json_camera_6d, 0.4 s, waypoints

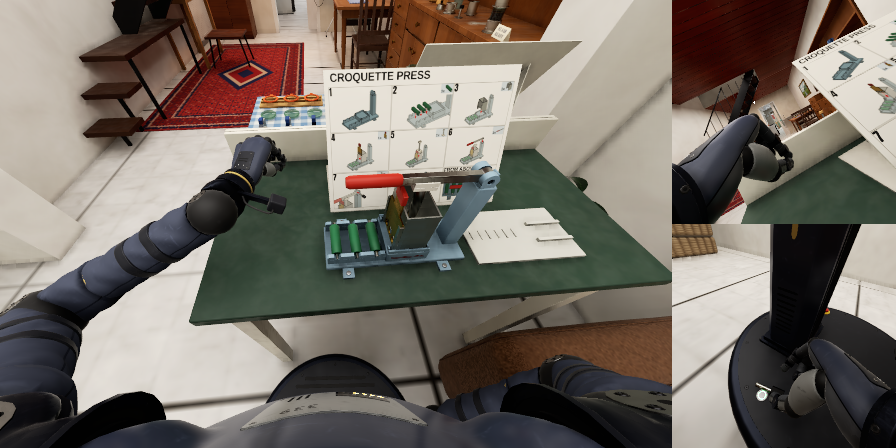R 174 690 584, 14 91 38, -96 22 -18, 22, tips 15 21 124, 15 73 126, 7 44 74, -10 40 66, -21 39 60. L -129 -150 529, 26 -15 95, -5 98 17, 0, tips 14 -38 125, 18 -50 125, 7 -44 73, -10 -41 64, -22 -39 58. Base. Head -1 52. Camera 1206, 0 -62 -78
{"right": {"position": [0.174, 0.690, 0.584], "rotation": [0.243, 0.343, -0.907, -0.961, 0.216, -0.176], "gripper": 0.022, "thumb": [0.015, 0.021, 0.124], "index": [0.015, 0.073, 0.126], "middle": [0.007, 0.044, 0.074], "ring": [-0.010, 0.040, 0.066], "little": [-0.021, 0.039, 0.060]}, "left": {"position": [-0.129, -0.150, 0.529], "rotation": [0.964, 0.093, -0.249, -0.051, 0.984, 0.172], "gripper": 0.000, "thumb": [0.014, -0.038, 0.125], "index": [0.018, -0.050, 0.125], "middle": [0.007, -0.044, 0.073], "ring": [-0.010, -0.041, 0.064], "little": [-0.022, -0.039, 0.058]}, "base": [0.000, 0.000, 0.000], "head": [-0.018, 0.900]}

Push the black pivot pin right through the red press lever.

{"right": {"position": [0.174, 0.694, 0.589], "rotation": [0.238, 0.337, -0.911, -0.961, 0.218, -0.170], "gripper": 0.018, "thumb": [0.015, 0.025, 0.124], "index": [0.015, 0.068, 0.125], "middle": [0.006, 0.043, 0.073], "ring": [-0.010, 0.040, 0.066], "little": [-0.021, 0.039, 0.060]}, "left": {"position": [-0.129, -0.150, 0.529], "rotation": [0.964, 0.093, -0.249, -0.051, 0.984, 0.172], "gripper": 0.000, "thumb": [0.014, -0.042, 0.124], "index": [0.017, -0.052, 0.125], "middle": [0.007, -0.044, 0.073], "ring": [-0.010, -0.041, 0.064], "little": [-0.021, -0.039, 0.058]}, "base": [0.000, 0.000, 0.000], "head": [-0.018, 0.900]}
